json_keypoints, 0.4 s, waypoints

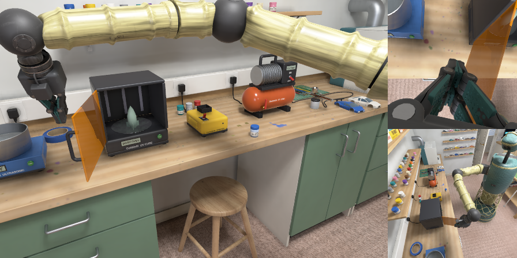R 946 -106 1045, 23 -39 -89, -86 -50 0, 0. Camera 400 377 1278, 31 -86 -41, -94 -33 -2
{"arm": {"points": [918.3, -58.8, 1151.5, 954.8, -100.6, 1044.6, 937.5, -110.6, 1044.5]}}

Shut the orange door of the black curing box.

{"arm": {"points": [866.4, -78.0, 1131.6, 905.0, -119.8, 1025.5, 888.0, -130.4, 1025.4]}}
